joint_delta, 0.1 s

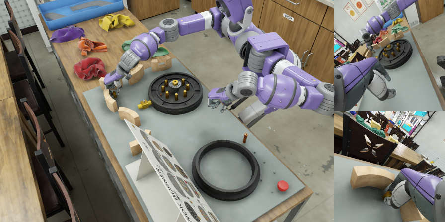R joints 124 1 -88 46 54 -73 66, 738 -4 36, 0 0 -100, 96 -27 0, 3, tips 15 34 124, 15 61 125, 6 44 68, -10 40 60. L joints 125 114 -72 138 118 -66 -26, 321 307 121, 1 0 -100, -66 75 -1, 14, tips 15 -26 124, 15 -67 125, 6 -43 74, -10 -40 66. Torso joints 258. Base. Camera 679 1052 967, -13 -68 -73, -97 23 -4

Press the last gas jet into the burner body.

R499499500498500501500497t502512496i502488496m500500497r500501497 L522581477460548444384499t500500500i500500500m500500501r500500500 B500500500
